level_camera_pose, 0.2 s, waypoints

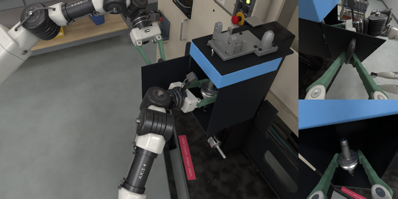R 216 667 632, 80 31 51, 54 1 -84, 59. L 36 629 689, 35 60 -72, -89 -1 -45, 15. Camera 2048, 0 75 66, 100 0 0
R554667408580531551554501416059 L509657422535560428411499455015

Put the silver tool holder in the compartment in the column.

R555668409579531553555500417049 L510657423537560429411500454000
